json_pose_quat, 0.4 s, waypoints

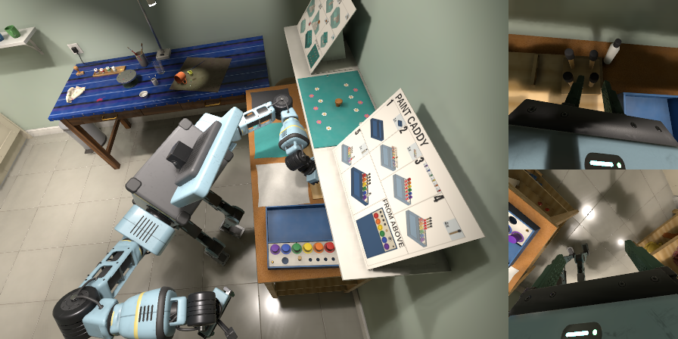R 469 -334 233, 0 0 -100, 0 -100 0, 110. L 585 339 113, 64 29 -71, 38 -92 -3, 34. Base. Camera 672 -261 1127, -35 41 -84, 87 48 -12
{"right": {"position": [0.469, -0.334, 0.233], "rotation": [0.000, 1.000, 0.000, 0.000], "gripper": 0.110}, "left": {"position": [0.585, 0.339, 0.113], "rotation": [0.089, -0.909, -0.175, -0.369], "gripper": 0.034}, "base": [0.000, 0.000, 0.000]}

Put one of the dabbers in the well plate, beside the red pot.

{"left": {"position": [0.607, 0.348, 0.093], "rotation": [0.086, -0.908, -0.181, -0.368], "gripper": 0.031}}
